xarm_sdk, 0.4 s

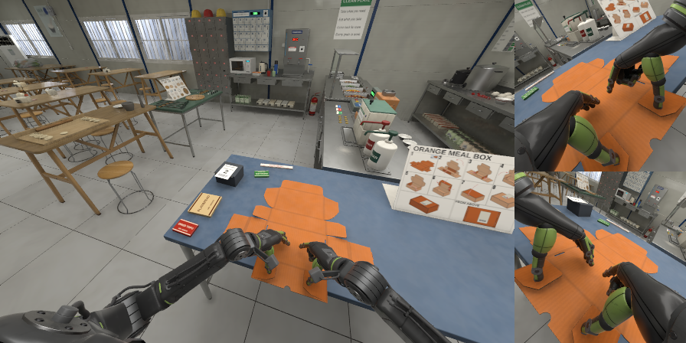R 411 -52 28, 0 30 -95, 94 33 10, 67, tips 17 -8 124, 15 105 124, 6 43 75, -10 40 66, -21 39 59. L 410 41 29, -1 -30 -95, -93 35 -10, 96, tips 17 10 123, 21 -106 124, 4 -106 125, -13 -107 122, -28 -104 102. Base. Camera 104 25 626, 76 23 -61, 29 -96 0
right.set_servo_cartesian([410.9, -52.3, 28.3, 174.1, -16.3, 111.2])
right.set_gripper_position(594)
right.move_thumb(17.2, -7.7, 123.6)
right.move_index(14.8, 105.4, 123.6)
right.move_middle(6.4, 43.3, 74.6)
right.move_ring(-10.1, 39.6, 66.3)
right.move_little(-21.3, 38.7, 59.5)
left.set_servo_cartesian([409.7, 41.3, 28.8, -173.9, -16.6, -112.4])
left.set_gripper_position(850)
left.move_thumb(16.6, 10.1, 123.0)
left.move_index(21.1, -105.7, 124.2)
left.move_middle(4.0, -106.2, 125.3)
left.move_ring(-12.5, -106.9, 121.6)
left.move_little(-28.1, -104.4, 102.2)
base.move(0.0, 0.0, 0.0)

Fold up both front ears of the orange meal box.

right.set_servo_cartesian([410.9, -53.6, 25.5, 174.1, -16.3, 110.7])
right.set_gripper_position(592)
right.move_thumb(14.8, -8.2, 122.6)
right.move_index(15.3, 105.7, 124.2)
right.move_ring(-9.9, 39.9, 66.9)
right.move_little(-20.7, 38.8, 59.5)
left.set_servo_cartesian([410.1, 42.3, 25.9, -173.9, -16.3, -111.9])
left.move_thumb(16.6, 6.1, 124.0)
left.move_index(21.1, -105.6, 124.2)
left.move_ring(-12.6, -106.9, 121.5)
base.move(-0.2, 0.0, 0.0)
